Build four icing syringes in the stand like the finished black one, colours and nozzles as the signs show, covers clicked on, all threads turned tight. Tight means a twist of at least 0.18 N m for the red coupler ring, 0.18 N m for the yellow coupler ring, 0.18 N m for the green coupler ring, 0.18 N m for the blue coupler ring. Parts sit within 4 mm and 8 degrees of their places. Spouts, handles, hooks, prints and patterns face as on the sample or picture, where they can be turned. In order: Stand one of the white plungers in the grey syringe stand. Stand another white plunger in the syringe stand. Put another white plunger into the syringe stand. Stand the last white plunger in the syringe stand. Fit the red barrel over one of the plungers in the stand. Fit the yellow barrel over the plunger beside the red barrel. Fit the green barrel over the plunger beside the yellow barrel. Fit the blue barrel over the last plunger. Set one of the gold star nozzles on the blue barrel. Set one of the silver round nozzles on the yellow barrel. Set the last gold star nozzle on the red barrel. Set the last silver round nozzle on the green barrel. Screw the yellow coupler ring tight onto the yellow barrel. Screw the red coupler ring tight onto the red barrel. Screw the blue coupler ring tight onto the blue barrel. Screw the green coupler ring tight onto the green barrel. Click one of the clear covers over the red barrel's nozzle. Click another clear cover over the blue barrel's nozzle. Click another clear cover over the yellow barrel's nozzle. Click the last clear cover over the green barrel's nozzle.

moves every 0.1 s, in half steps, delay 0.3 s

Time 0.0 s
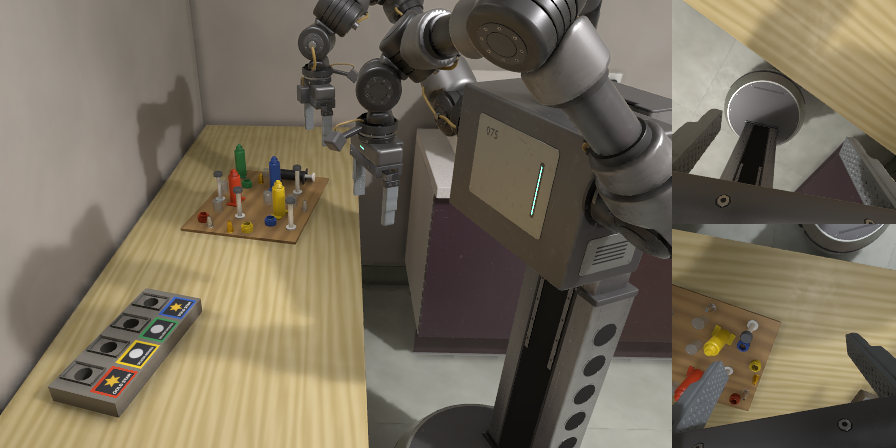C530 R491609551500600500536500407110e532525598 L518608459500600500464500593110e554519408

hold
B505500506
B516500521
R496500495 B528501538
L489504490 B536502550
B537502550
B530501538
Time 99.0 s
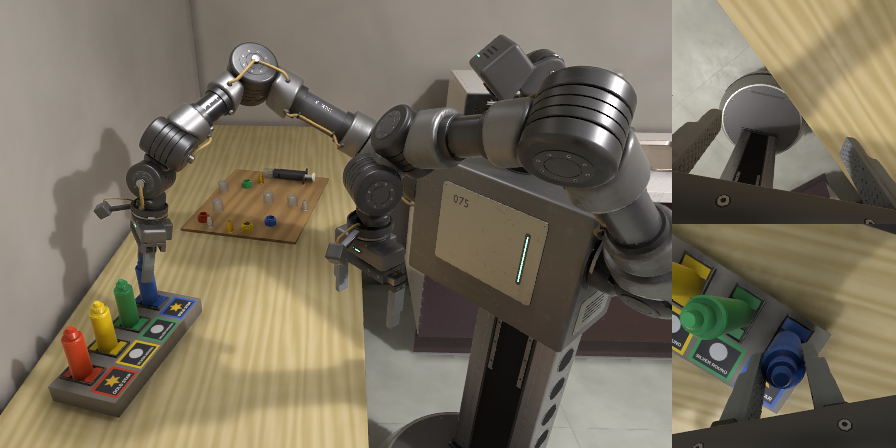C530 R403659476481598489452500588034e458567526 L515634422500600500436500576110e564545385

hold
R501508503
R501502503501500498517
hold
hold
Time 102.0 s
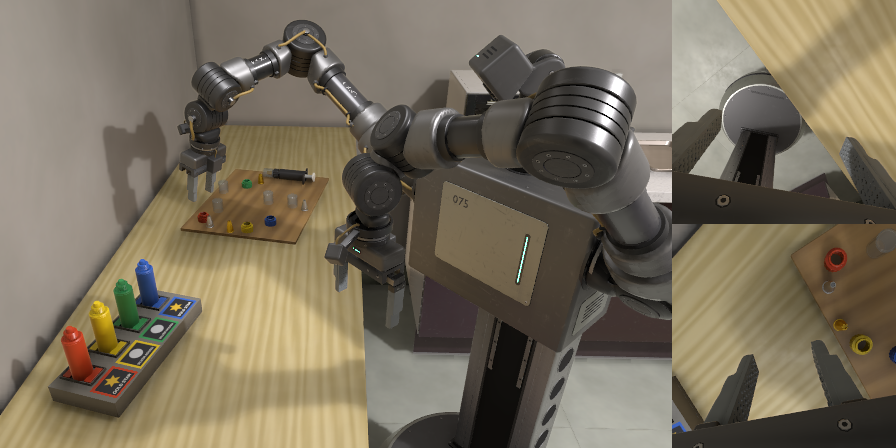C530 R420646548481598511554501584051e483563572 L514634422500600500436500576110e564545385

R528520611502548501500
R528520611500548500500
R529520614500548500500
R528520611503548499500
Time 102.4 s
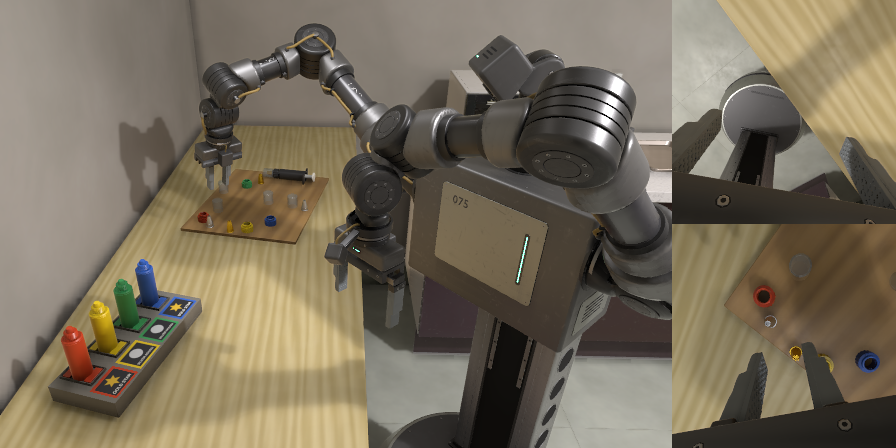C530 R425651572487598517580500560034e490566580 L514634422500600500436500576110e564545385

R528520611503548499500
R528520611502548501500
R529520609500548500500
R528520611501548498500
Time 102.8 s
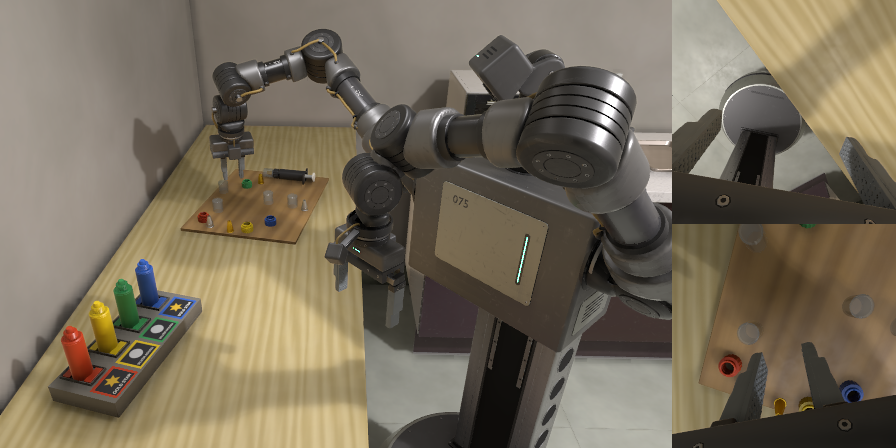C530 R431655596493598520596500529034e494570585 L514634422500600500436500576110e564545385

R527520609503548499500
R525522605502548501500
R526522599502544501500
R521528578503534499500
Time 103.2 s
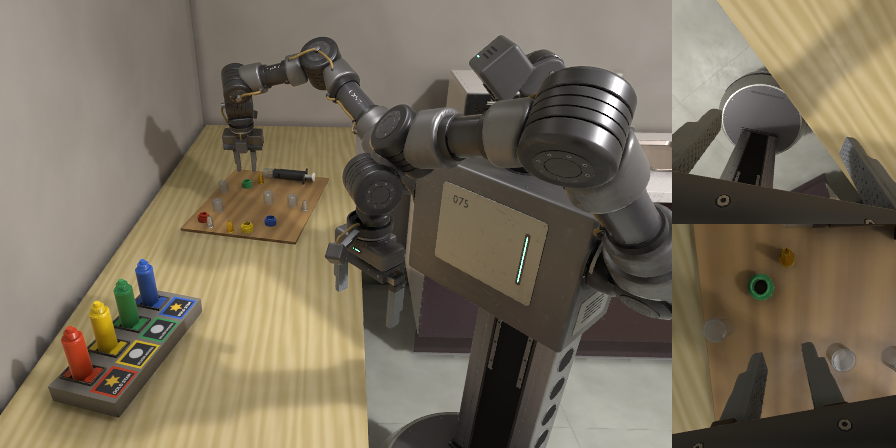C530 R437659619501598521600500494034e493575588 L514634422500600500436500576110e564545385

R512534551503522499500
R505532525500510500500
R503522508500504500500
R502510501
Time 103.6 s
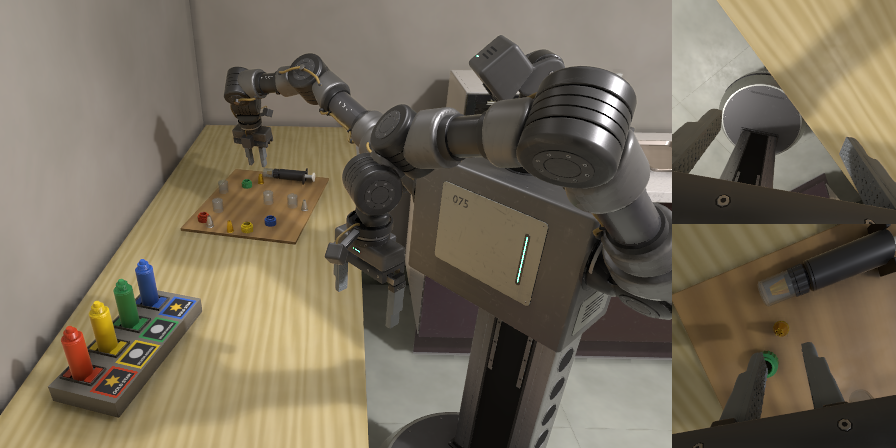C530 R442665639508598520593500464034e486585588 L514634422500600500436500576110e564545385

hold
hold
hold
R498510499
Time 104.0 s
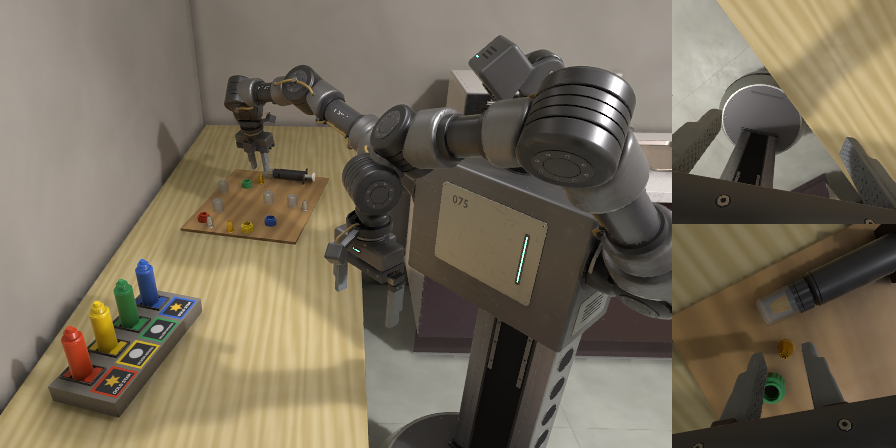C530 R443670642509598520591500460034e484591587 L514634422500600500436500576110e564545385

R498522499
R498530499
R498530499
R500530500
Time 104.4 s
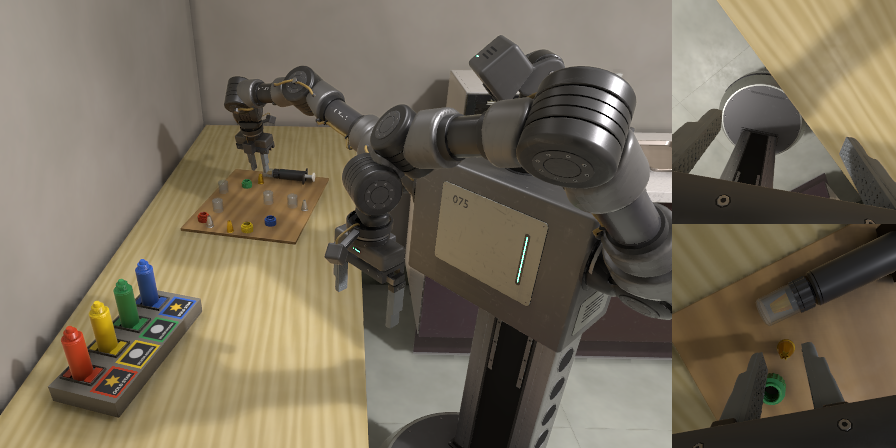C530 R443671642509598520592500460034e484591587 L514634422500600500436500576110e564545385

R501530498
R500522500
R500514500
R500506500
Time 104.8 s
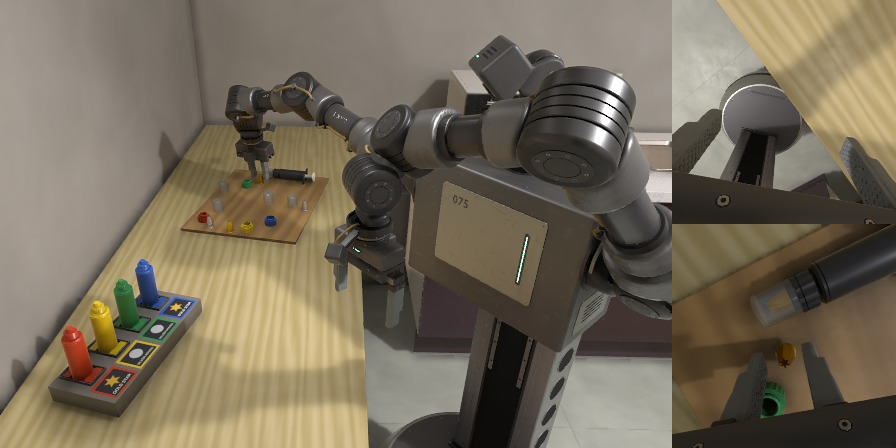C530 R443678642509598520591500460034e483595588 L514634422500600500436500576110e564545385

R501502498
hold
R500500500500500500467
hold
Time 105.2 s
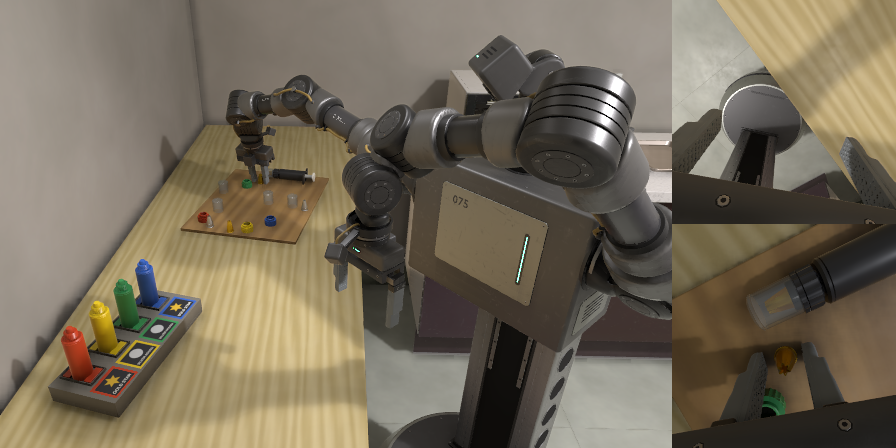C530 R443681642509598520592500460034e483597589 L514634422500600500436500576110e564545385

hold
hold
R503498499
hold
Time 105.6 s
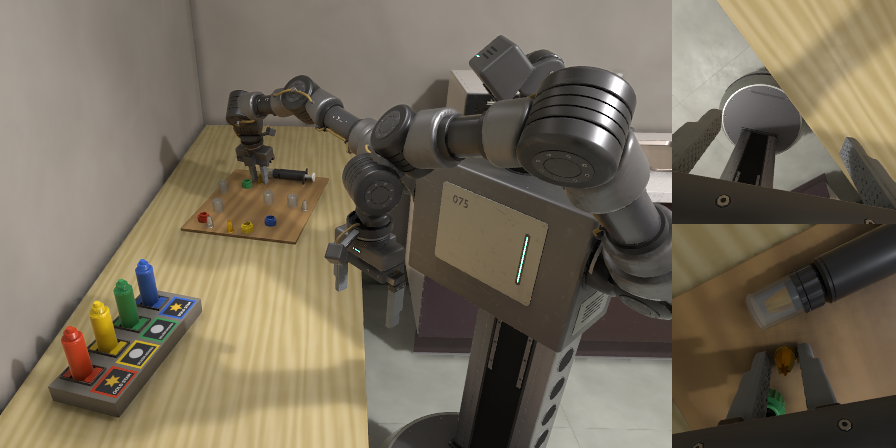C530 R443681642509598520592500460020e483598589 L514634422500600500436500576110e564545385

hold
hold
R498478495500498500500
R497456485500494500500
